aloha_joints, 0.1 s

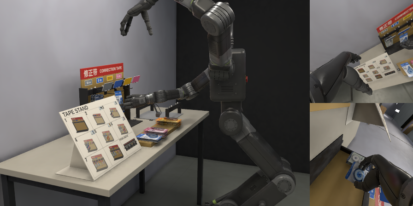R joints 50 26 -73 101 -21 -40 -4, 582 4 161, 97 -14 -21, 15 99 6, 44, tips 16 16 124, 24 75 125, 6 75 125, -10 43 56, -22 42 51. L joints 7 127 32 94 121 -83 22, 370 365 567, 0 0 -100, -100 0 0, 96, tips 15 12 123, 21 -106 124, 4 -106 125, -13 -107 122, -28 -104 102. Torso joints 289. Base. Camera -78 1749 542, 26 -95 -19, -97 -26 -1
[0.130, 2.222, 0.565, 1.634, 2.110, -1.452, 0.389, 1.00, 0.015, 0.012, 0.123, 0.021, -0.106, 0.124, 0.004, -0.106, 0.125, -0.013, -0.107, 0.122, -0.028, -0.104, 0.102, 0.881, 0.450, -1.267, 1.760, -0.375, -0.703, -0.077, 0.45, 0.016, 0.016, 0.124, 0.024, 0.075, 0.125, 0.006, 0.075, 0.125, -0.010, 0.043, 0.056, -0.022, 0.042, 0.051, 0.289, 0.000, 0.000, 0.000]

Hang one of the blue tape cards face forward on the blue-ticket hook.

[0.131, 2.223, 0.565, 1.635, 2.110, -1.452, 0.389, 1.00, 0.015, 0.012, 0.123, 0.021, -0.106, 0.124, 0.004, -0.106, 0.125, -0.013, -0.107, 0.122, -0.028, -0.104, 0.102, 0.855, 0.431, -1.243, 1.694, -0.479, -0.641, -0.050, 0.30, 0.018, 0.042, 0.118, 0.023, 0.062, 0.123, 0.006, 0.063, 0.121, -0.011, 0.043, 0.056, -0.021, 0.041, 0.051, 0.289, 0.000, 0.000, 0.000]
